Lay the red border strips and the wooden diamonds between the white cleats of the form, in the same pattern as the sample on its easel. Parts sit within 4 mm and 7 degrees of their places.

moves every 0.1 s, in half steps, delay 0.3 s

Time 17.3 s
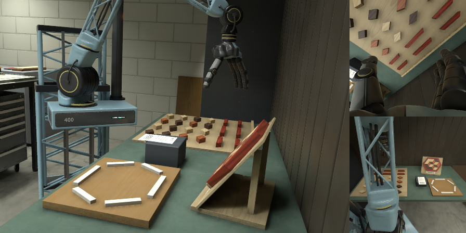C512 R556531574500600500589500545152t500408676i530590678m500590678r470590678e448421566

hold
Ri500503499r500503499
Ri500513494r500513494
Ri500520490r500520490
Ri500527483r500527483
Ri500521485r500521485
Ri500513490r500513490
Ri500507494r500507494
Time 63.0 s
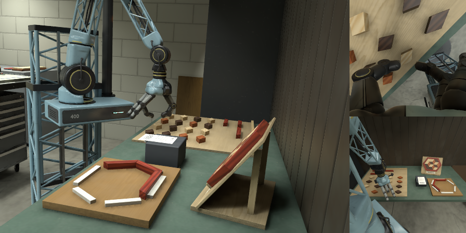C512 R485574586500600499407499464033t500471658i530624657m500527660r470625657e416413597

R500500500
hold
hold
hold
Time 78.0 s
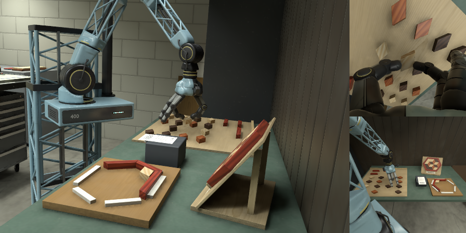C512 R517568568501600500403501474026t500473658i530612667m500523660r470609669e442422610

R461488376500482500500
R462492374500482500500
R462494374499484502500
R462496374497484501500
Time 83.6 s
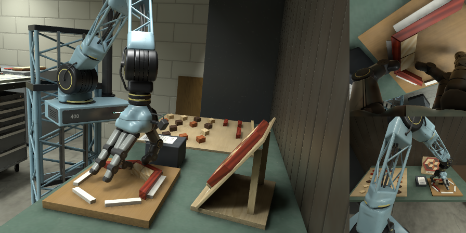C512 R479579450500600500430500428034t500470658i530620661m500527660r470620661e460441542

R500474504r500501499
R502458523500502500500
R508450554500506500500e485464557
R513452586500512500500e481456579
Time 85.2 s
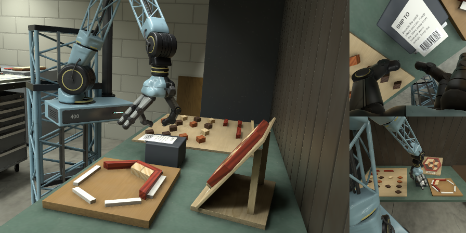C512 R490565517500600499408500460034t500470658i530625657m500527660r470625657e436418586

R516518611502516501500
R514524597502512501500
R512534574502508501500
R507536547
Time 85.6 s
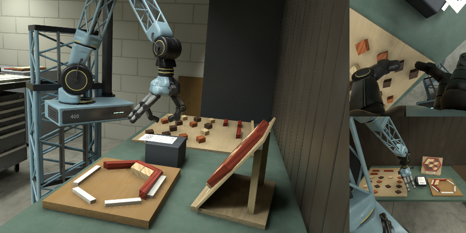C512 R494567542500600499403500474034t500470658i530625657m500527660r470624657e430416594

R502532523
R500522509
R500512500501500498500
hold
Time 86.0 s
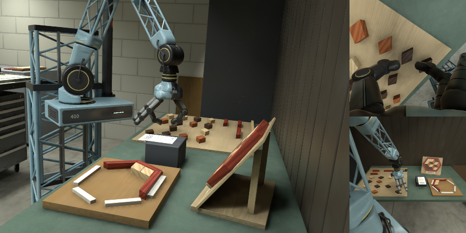C512 R496574554499600499402499478034t500470658i530625657m500527660r470624657e435418598

hold
hold
hold
R500510500
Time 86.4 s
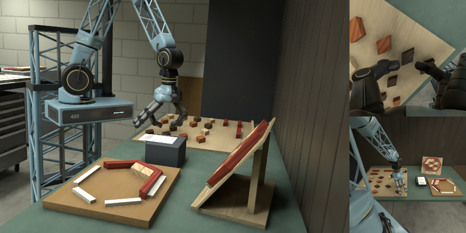C512 R496576554500600500402500478034t500470658i530625657m500527660r470624657e436418598

R501522498500502500500
R501528498
R499524497
R498516499
R500512500
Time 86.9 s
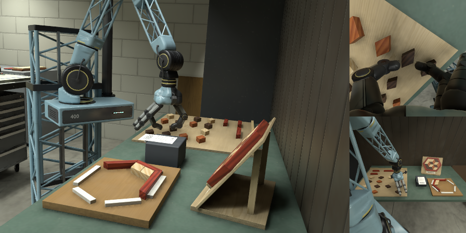C512 R497579554500600500402500479034t500470658i530625657m500527660r470624657e438419598

R500508500502500501500
hold
hold
Rt500502500m500498500
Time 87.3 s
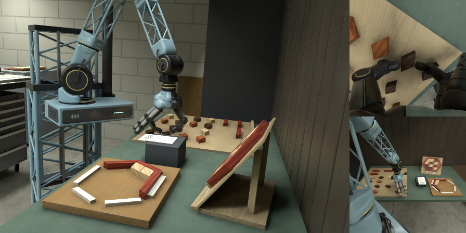C512 R497583554500600500402500479034t500470658i530625657m500527660r470624657e443421598

Rt500505500m500495500
Rm500495500
Rt500504500m500495500
Rt500499500m500498499
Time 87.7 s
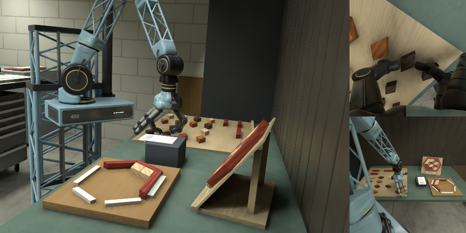C512 R497583553500600500402500479030t500472658i530625657m500525660r470624657e443421598

Rt500500499i500496504m500496498r500496503
Ri500493506r500493506
Rt500502499i500493506m500497499r500492506
Rt500503499i500494505r500492506
Ri500495504r500492506
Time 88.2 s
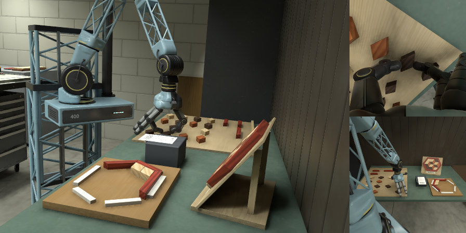C512 R497583553500600500402500479026t500473658i530622660m500522660r470621660e443421598

Rm500497499r500493505
R500496500
R500482500
R497462496
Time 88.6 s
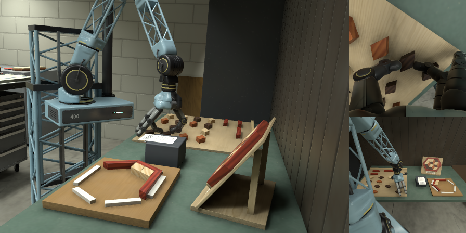C512 R497583553500600500402500479026t500473658i530615665m500522660r470611667e443421598

R492440474500504500500
R486426449500506500500
R480434416500510500500
R473450392500514500500
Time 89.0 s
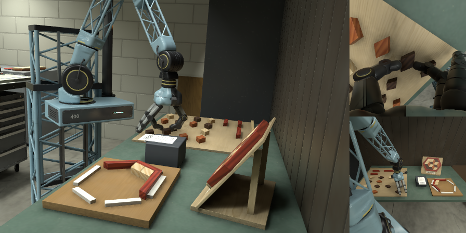C512 R496575552500600500402500480026t500473658i530614666m500522660r470609669e436418597

R473468379499518502500
R470478376499518502500
R468488375499518502500e543514474
R469492373498518499500e550518468
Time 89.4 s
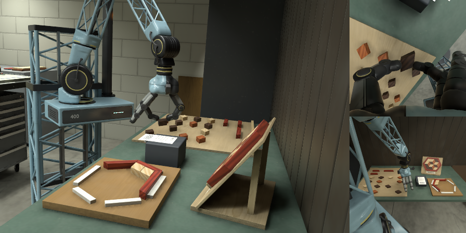C512 R491564531500600501401500489026t500473658i530614666m500522660r470609669e430416591

R471496374498516499500
R469500373497516501500
R469504373497518501500
R469504373498518499500
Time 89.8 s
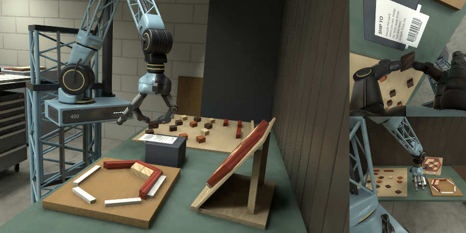C512 R484562508500600501400500501026t500473658i530614666m500522660r470609669e437418586

R468506375498516499500
R468510375498516499500
R473518384497514501500
R474524395497512501500
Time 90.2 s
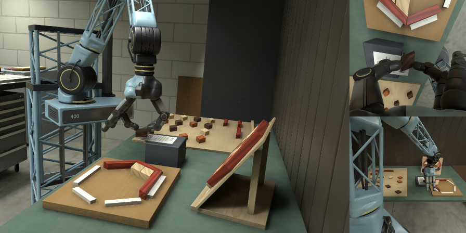C512 R477562481500600500401500513026t500473658i530614666m500522660r470609669e448425573

R479532417498508499500
R486536440498504499500
R493534468498502499500
R498528490
